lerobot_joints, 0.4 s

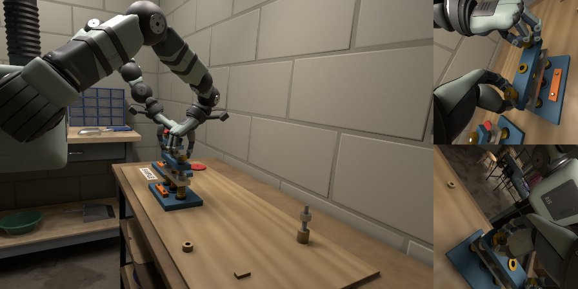R joints 135 -10 19 82 -11 -88 -157, 427 -67 164, 0 0 -100, -98 -17 0, 23, tips 12 20 105, 20 56 106, 6 56 105, -9 34 55. L joints 149 21 39 131 25 7 -22, 427 64 163, 0 0 -100, -84 54 0, 22, tips 13 -23 105, 20 -58 105, 5 -58 105, -8 -34 54. Torso joints 738. Base. Camera 146 -787 353, 47 86 -19, 88 -47 6
{"right_j1.pos": 134.9, "right_j2.pos": -9.5, "right_j3.pos": 19.1, "right_j4.pos": 82.3, "right_j5.pos": -11.1, "right_j6.pos": -88.3, "right_j7.pos": -156.5, "right_grip.pos": 29, "right_thumb_x.pos": 12.2, "right_thumb_y.pos": 20.4, "right_thumb_z.pos": 104.7, "right_index_x.pos": 20.0, "right_index_y.pos": 56.3, "right_index_z.pos": 105.7, "right_middle_x.pos": 5.5, "right_middle_y.pos": 56.1, "right_middle_z.pos": 105.4, "right_ring_x.pos": -8.8, "right_ring_y.pos": 34.1, "right_ring_z.pos": 54.9, "left_j1.pos": 148.8, "left_j2.pos": 21.3, "left_j3.pos": 39.3, "left_j4.pos": 131.4, "left_j5.pos": 25.1, "left_j6.pos": 6.8, "left_j7.pos": -22.2, "left_grip.pos": 28, "left_thumb_x.pos": 13.0, "left_thumb_y.pos": -22.8, "left_thumb_z.pos": 104.5, "left_index_x.pos": 20.3, "left_index_y.pos": -57.8, "left_index_z.pos": 105.1, "left_middle_x.pos": 5.5, "left_middle_y.pos": -57.6, "left_middle_z.pos": 105.0, "left_ring_x.pos": -8.2, "left_ring_y.pos": -33.9, "left_ring_z.pos": 54.1, "t1.pos": 737.9, "forward.pos": 0.0, "left.pos": 0.0, "turn_left.pos": 0.0}

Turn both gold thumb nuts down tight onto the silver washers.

{"right_j1.pos": 132.4, "right_j2.pos": 13.6, "right_j3.pos": 33.6, "right_j4.pos": 92.4, "right_j5.pos": 4.4, "right_j6.pos": -69.6, "right_j7.pos": -124.2, "right_grip.pos": 8, "right_thumb_x.pos": 14.4, "right_thumb_y.pos": 41.8, "right_thumb_z.pos": 97.9, "right_index_x.pos": 18.5, "right_index_y.pos": 44.4, "right_index_z.pos": 102.7, "right_middle_x.pos": 4.9, "right_middle_y.pos": 45.6, "right_middle_z.pos": 102.0, "right_ring_x.pos": -8.8, "right_ring_y.pos": 34.1, "right_ring_z.pos": 52.0, "left_j1.pos": 141.2, "left_j2.pos": 29.6, "left_j3.pos": 35.5, "left_j4.pos": 117.6, "left_j5.pos": 9.2, "left_j6.pos": -23.6, "left_j7.pos": -75.3, "left_grip.pos": 8, "left_thumb_x.pos": 13.9, "left_thumb_y.pos": -40.4, "left_thumb_z.pos": 98.6, "left_index_x.pos": 18.9, "left_index_y.pos": -48.3, "left_index_z.pos": 102.7, "left_middle_x.pos": 4.5, "left_middle_y.pos": -49.8, "left_middle_z.pos": 102.2, "left_ring_x.pos": -8.2, "left_ring_y.pos": -33.9, "left_ring_z.pos": 50.6, "t1.pos": 738.3, "forward.pos": 0.1, "left.pos": 0.1, "turn_left.pos": 0.0}
